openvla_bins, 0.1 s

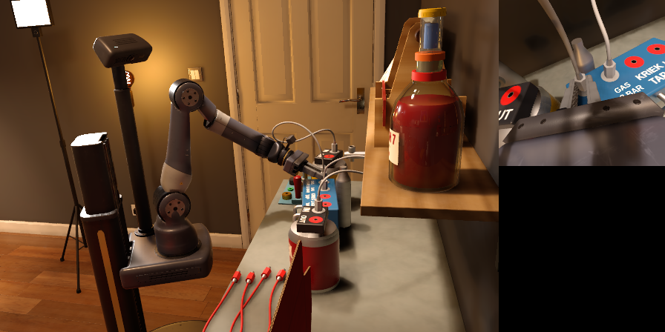R 245 30 1519, 86 44 -26, -42 33 -84, 18. Base. Camera 733, -8 -94 -34

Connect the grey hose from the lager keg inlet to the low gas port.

128 131 129 128 128 128 0 128 128 128
